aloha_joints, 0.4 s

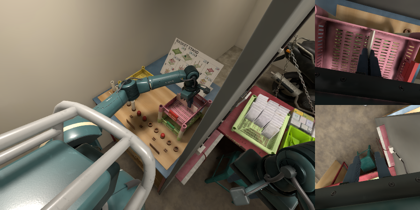R joints 132 41 -93 104 -52 106 -113, 359 -162 471, 0 0 -100, 0 100 0, 32. L joints 76 28 -62 59 -100 93 -55, 608 200 210, 4 -24 -97, -99 -15 0, 2. Torso joints 467. Base. Camera 140 -69 897, 37 44 -82, 81 -59 5
[1.322, 0.496, -1.083, 1.029, -1.747, 1.619, -0.958, 0.02, 2.302, 0.720, -1.621, 1.811, -0.915, 1.847, -1.971, 0.29, 0.467, 0.000, 0.000, 0.000]

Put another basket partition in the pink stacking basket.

[1.306, 0.493, -1.089, 1.019, -1.753, 1.599, -0.968, 0.00, 2.302, 0.720, -1.621, 1.811, -0.915, 1.847, -1.971, 0.29, 0.467, 0.000, 0.000, 0.000]
